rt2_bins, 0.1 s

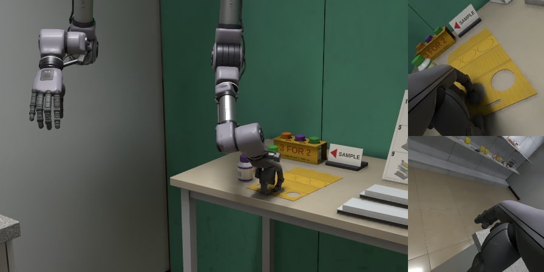R 330 -290 272, 0 0 -100, 100 0 0, 96, tips 15 -12 123, 26 105 124, 5 106 125, -16 106 122, -40 102 103. L 230 310 -1, 1 -1 -100, 81 -58 2, 9, tips 15 -28 109, 22 -60 110, 5 -45 63, -12 -42 56, -28 -39 51. Base. Camera 2057 35 676, -96 4 -26, 5 100 -2

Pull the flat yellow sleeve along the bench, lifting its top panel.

0 128 128 128 128 128 128 0 128 128 128 128 128 128 128 128 128 128 128 128 128 128 128 136 124 128 127 128 128 255 128 128 128 128 128 128 128 128 128 128 128 128 128 128 128 128 128 128
